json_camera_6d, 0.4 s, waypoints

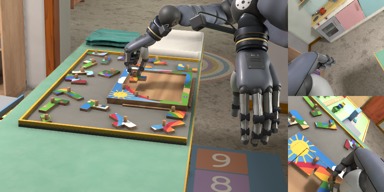R -30 -82 1626, -5 93 36, -100 -5 -1, 1, tips 15 35 124, 16 59 126, 7 44 71, -10 41 63, -21 39 56. L 182 52 888, -5 93 37, -2 -37 93, 96, tips 15 12 123, 21 -106 124, 4 -106 125, -13 -107 122, -28 -104 102. Base. Camera 595, 5 -93 -37
{"right": {"position": [-0.030, -0.082, 1.626], "rotation": [-0.008, 0.364, -0.931, -0.999, -0.050, -0.011], "gripper": 0.001, "thumb": [0.015, 0.035, 0.124], "index": [0.016, 0.059, 0.126], "middle": [0.007, 0.044, 0.071], "ring": [-0.010, 0.041, 0.063], "little": [-0.021, 0.039, 0.056]}, "left": {"position": [0.182, 0.052, 0.888], "rotation": [-0.999, -0.035, -0.037, -0.021, -0.368, 0.929], "gripper": 0.096, "thumb": [0.015, 0.012, 0.123], "index": [0.021, -0.106, 0.124], "middle": [0.004, -0.106, 0.125], "ring": [-0.013, -0.107, 0.122], "little": [-0.028, -0.104, 0.102]}, "base": [0.000, 0.000, 0.000]}

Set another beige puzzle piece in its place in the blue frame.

{"right": {"position": [-0.030, -0.076, 1.630], "rotation": [0.000, 0.361, -0.933, -0.997, -0.073, -0.028], "gripper": 0.000, "thumb": [0.015, 0.037, 0.124], "index": [0.016, 0.056, 0.125], "middle": [0.007, 0.044, 0.071], "ring": [-0.010, 0.041, 0.063], "little": [-0.021, 0.039, 0.057]}, "left": {"position": [0.182, 0.052, 0.888], "rotation": [-0.999, -0.036, -0.037, -0.021, -0.368, 0.930], "gripper": 0.096, "thumb": [0.015, 0.012, 0.123], "index": [0.021, -0.106, 0.124], "middle": [0.004, -0.106, 0.125], "ring": [-0.013, -0.107, 0.122], "little": [-0.028, -0.104, 0.102]}, "base": [0.000, 0.000, 0.000]}
